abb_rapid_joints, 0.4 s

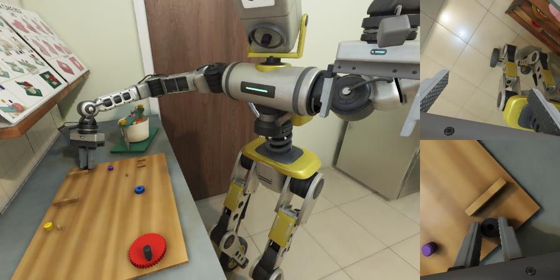R joints 64 68 -70 73 -86 65 -34, 518 -449 25, 31 21 -93, 57 -82 0, 24. L joints 28 120 18 134 -36 100 -133, 195 281 309, 0 0 -100, 0 -100 0, 110. Torso joints 390. Base. Camera 613 359 441, -59 -67 -44, -74 67 -3
T_ROB_R: MoveAbsJ [63.9,68.3,-69.7,73.3,-85.8,64.7,-34.4], vmax, fine, tool0;
T_ROB_R: g_MoveTo 24.1;
T_ROB_L: MoveAbsJ [28.1,120.2,18.1,134.1,-36.0,100.5,-133.5], vmax, fine, tool0;
T_ROB_L: g_MoveTo 110.0;
Set_torso [390.0];
Set_base [0.0,0.0,0.0];

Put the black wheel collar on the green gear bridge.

T_ROB_R: MoveAbsJ [64.0,82.1,-67.2,86.3,-82.0,67.7,-32.2], vmax, fine, tool0;
T_ROB_R: g_MoveTo 0.0;
